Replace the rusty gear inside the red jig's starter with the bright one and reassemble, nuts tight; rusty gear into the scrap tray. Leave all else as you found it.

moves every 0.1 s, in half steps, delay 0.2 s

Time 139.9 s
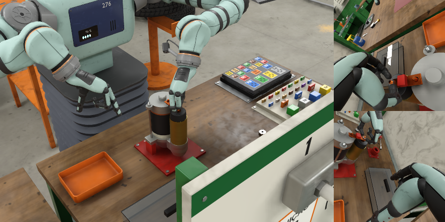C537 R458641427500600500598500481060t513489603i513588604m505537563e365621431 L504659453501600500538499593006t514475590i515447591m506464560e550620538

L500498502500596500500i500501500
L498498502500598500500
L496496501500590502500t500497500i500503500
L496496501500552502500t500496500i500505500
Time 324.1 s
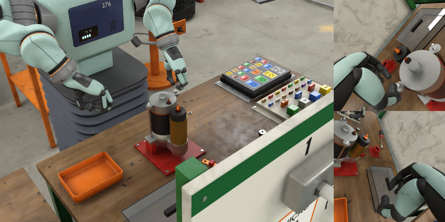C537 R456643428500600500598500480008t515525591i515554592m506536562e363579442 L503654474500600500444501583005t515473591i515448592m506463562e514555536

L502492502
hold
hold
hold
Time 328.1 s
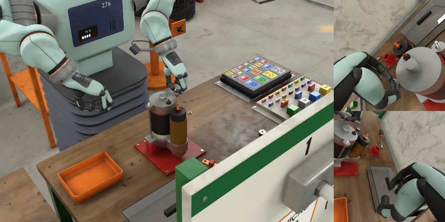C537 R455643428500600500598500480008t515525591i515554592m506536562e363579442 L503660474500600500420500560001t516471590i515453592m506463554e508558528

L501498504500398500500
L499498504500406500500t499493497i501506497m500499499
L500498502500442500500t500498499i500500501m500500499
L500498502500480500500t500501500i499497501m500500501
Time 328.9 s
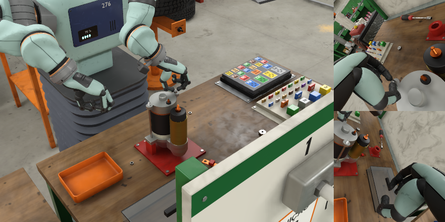C537 R456643428500600500598500480008t515525591i515554592m506536562e363579442 L503660475500600500402500480002t515473591i515452592m506463554e491561519

Li500497500m500500505
L502498502500506500500t499500500m500501506
L502498502500544500500m500500505
L500496502500584500500e541480528
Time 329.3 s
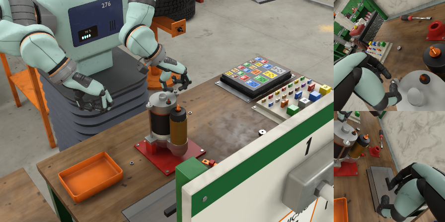C537 R455643428501600500598500480008t515525591i515554592m506536562e363579442 L503660474500600500402500482006t515474591i515448592m506464559e491561519

L499496504498600500500
L499498504498604502500
L499498504500606502500e608506545
L500498502500606500500e641532553
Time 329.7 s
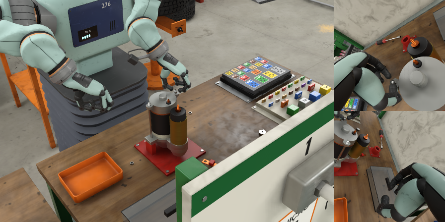C537 R455643428501600500598500480008t515525591i515554592m506536562e363579442 L503660474500600500413500549006t515474591i515448592m506463562e503557527

L502498500498604500500
L504498501498604502500
L504498503500604500500
L502496502498604500500e521500528
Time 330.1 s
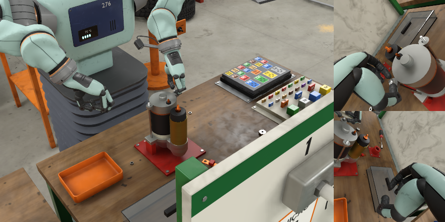C537 R456643428500600500598500480008t515525591i515554592m506536562e363579442 L503660474500600501474499597006t515474591i515448592m506463562e529564539

L500496500498606502500
L498496498498604502500
L501496496498604500500e465500459
L500496500500606500500e504530466
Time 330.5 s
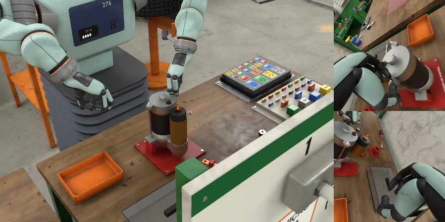C537 R456643428500600500598500480008t515525591i515554592m506536562e363578442 L503660474500600499551501586006t515474591i515448592m506463562e526561540

L501498506502604500500e534556472
L503498507502596500500t500497500i500503500e541566475
L503500505502562500500t500495500i500505500e530550483
L499498504500524500500i500505500
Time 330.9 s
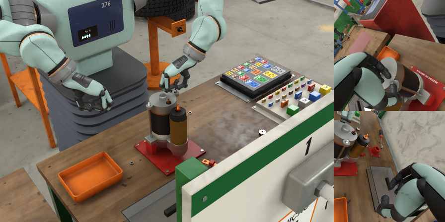C537 R456643428500600500598500480008t515525591i515554592m506536562e363579442 L503660474500600500597501526005t515474591i515448592m506463562e531570534

L495496503i500501500
Lt500497500i500500499
Lt500501499i500502499
Lt501498498i501505498m500500499
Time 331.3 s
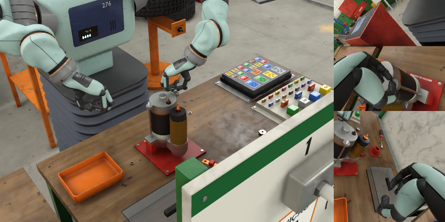C537 R455643428501600500598500480008t515525591i515554592m506536562e362579442 L503660474500600500599500515001t514470591i515451592m506463562e532573533

Lt501495496i502508496m500500497
L499498504500492500500t501493496i502508496e509506506
L500498502500456500500m500500497e519496528
L500498502500418500500i501508496m500500497
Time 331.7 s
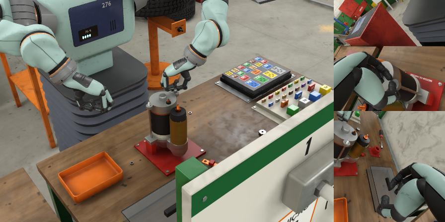C537 R455643428500600500598500480008t515525591i515554592m506536562e363579442 L502660474500600500598500517000t515471590i516452592m506463560e533573533

L501496504500398500500
L501496504500394500500m500500497
L500496502500394500500t501492496
L502496502500394500500
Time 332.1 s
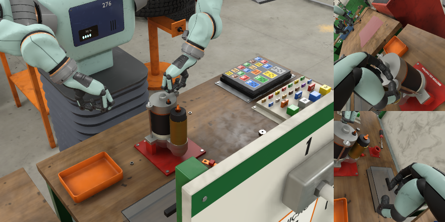C537 R456643428500600500598500480008t515525591i515554592m506536562e362579442 L503660474500600500564500577000t515471590i517453592m506463557e531565541

L501496504500394500500m500500498
L501498504500394500500
L502498502500394500500e428480460
L504498503500394498500m500499499e447498459
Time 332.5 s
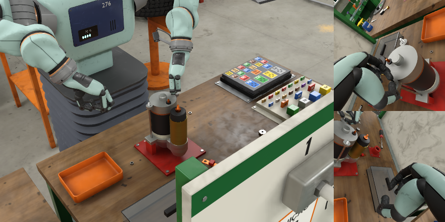C537 R456643428500600500598500480008t515525591i515554592m506536562e363579442 L503660474499600500490500599000t515471591i517453592m506463554e519557537

L503498505502394498500e459510458
L501498506502394500500
L501498506500396500500e413504453
L499498506500396500500
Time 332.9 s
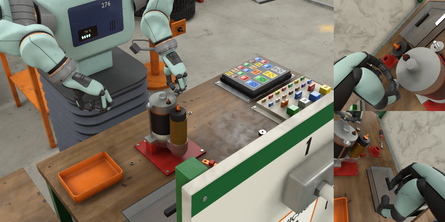C537 R456643428500600500598500480008t515525591i515554592m506536562e363579442 L503660474499600500421500562001t515471591i517453592m506462553e506556528

L499498504500394500500
L499498504500402500500t501494497i500506497
L499498504500440500500t501498499i500502499
L499498504500478500500t500501500i500499500
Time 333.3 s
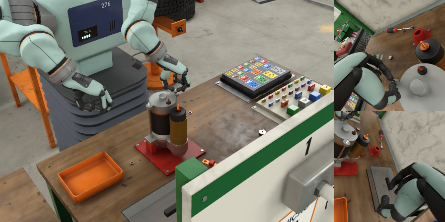C537 R455643428500600500598500480008t515525591i515554592m506536562e363579442 L503660474500600500401500489001t515471591i517453592m506462553e491560520

Lt500502500
L500498502t500503500i500497500
Lt500504500i500494500m500500502
Lt500502500i499494500m500501505
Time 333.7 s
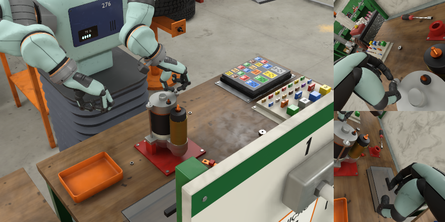C537 R456643428500600500598500480008t515525591i515554592m506536562e363579442 L503660475500600500402500479003t515473591i517452592m506462553e489561519

Lt499501500i498496500m500502506
L502498502500508500500m500501506
L501498504500544500500m499500504
L499496504498584500500m499499503e539478528
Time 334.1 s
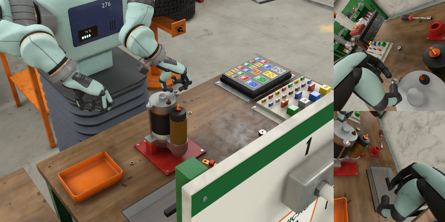C537 R456643428500600500598500480008t515525591i515554592m506536562e363579442 L503660474500600500402500482007t515475591i515447592m506464559e490561519

L499496504498602500500
L499498504500604502500
L499498504502604502500e622510546
L500498500500606500500
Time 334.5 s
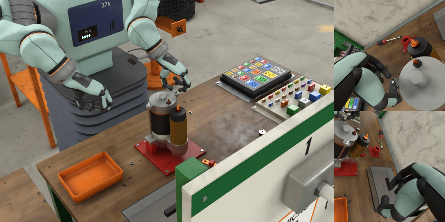C537 R455643428501600500598500480008t515525591i515554592m506536562e363578442 L503660475500600500413500549007t514475591i515447592m505463562e501556526

L504498499498604502500
L504496501498604502500
L502496502498606500500
L500498502498606500500e525504529
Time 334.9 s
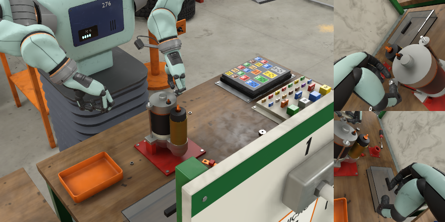C537 R456643428500600500598500480008t515525591i515554592m506536562e363579442 L503660474500600501484499599007t514475591i515446592m505463562e527562539

L500496500498604502500
L500496498500604502500e459480472
L500496498500604500500
L500498502500604500500e503530464
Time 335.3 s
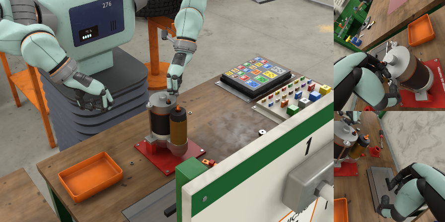C537 R456643428500600500598500480008t515525591i515554592m506536562e362579442 L503660474500600499551501586007t514475591i515446592m505463562e526561540

L499498504500604502500e536556472
L503498505502598500500t500498500i500503500e543566476
L503498505502562498500t500495500i500505500e530550483
L499498504500522500500i500506500
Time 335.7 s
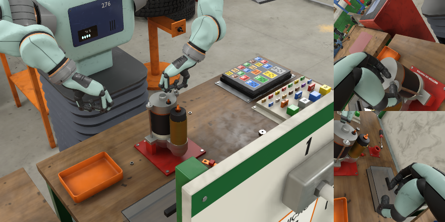C537 R456643428500600500598500480008t515525591i515554592m506536562e363578442 L502660474500600500597501525007t514475591i515447592m505463562e531570534

L495496503500506500500t500497500i501506500
Lt500498500i501506500
Lt500501500i501506499
Lt500500498i500502498
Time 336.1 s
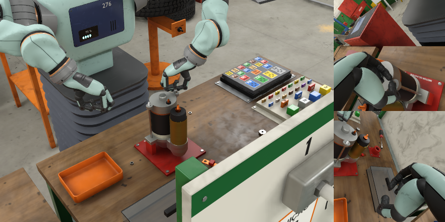C537 R455643428501600500598500480008t515525591i515554592m506536562e362579442 L502660474500600500599500515001t514471591i516453593m505463562e532573533

L501498504500492500500t501496497i501504496m500500499
L504498503500454500500t501493496i501506495m500500497
L504498503498416500500
L502496502498398500500t501492497i501508496
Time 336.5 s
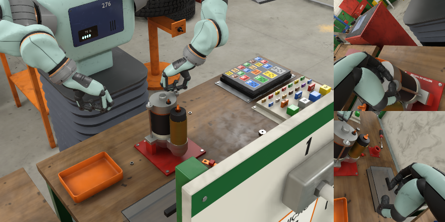C537 R456643428500600500598500480008t515525591i515554592m506536562e363579442 L502660474500600501596500529001t515472590i516453592m505463561e532571535

L502496502500394502500m500500497
L504496503500392502500
L503496505500392500500i502509495
L501498504500394500500m500500498
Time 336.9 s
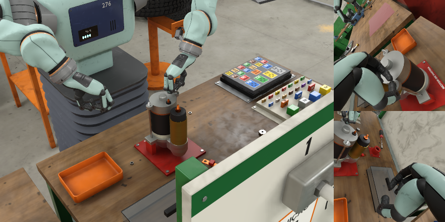C537 R456643428500600500598500480008t515525591i515554592m506536562e363579442 L503660474499600500548500588001t515471590i515453592m505463557e529562541

L501498504500394500500
L503498505500394500500m500500498e434482461
L503498505500394500500e453500458
L501498504500392500500m500500498e470516456
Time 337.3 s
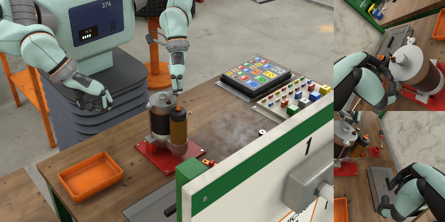C537 R456643428500600500598500480008t515525591i515554592m506536562e363579442 L503660474499600499471500596000t515471591i517454593m505463555e517556536

L501498506502394500500e454514453
L501498506502394500500
L499498506500394498500
L499498506500394498500
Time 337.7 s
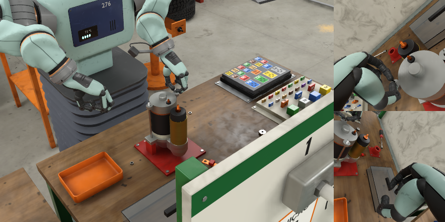C537 R456643428500600500598500480008t515525591i515554592m506536562e363579442 L504660474500600500407500536001t515472591i517454592m505463554e505558526

L499498506500402500500t500494497i500506497m500499499
L499498504500438502500t500498499i500502499m500499500
L499498504t500501500i500499500m500500501
Lt500502500m500501501
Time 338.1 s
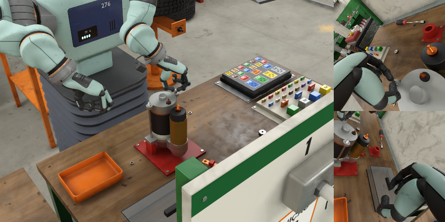C537 R456643428500600500598500480008t515525591i515554592m506536562e363579442 L503660474500600500402500481001t515472591i516454592m505462553e493561519

Lt500503500i500497500m500501500
Lt500505500i500493500m500501502
Lt500503500i499493500m500500505
Lt500500499m500501506
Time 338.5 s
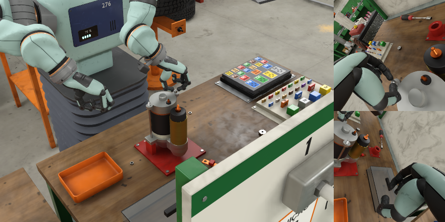C537 R456643428500600500598500480008t515525591i515554592m506536562e363579442 L503660475499600500402499480005t515475591i517451592m505463554e492561519

L502498502500506500500t500499500i498498500m500500505
L499498504500544500500m500500504e524492513
L499498504500584500500i499500499
L499496504498600500500
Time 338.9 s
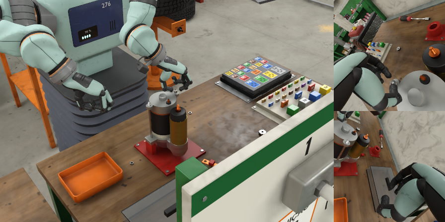C537 R455643428500600500598500480008t515525591i515554592m506536562e363579442 L503660474500600500400500494007t515475591i515446592m505464560e494560520

L499496504498604500500e582492540
L500498502500606500500
L502498500500604502500
L502498500498604502500m500500501
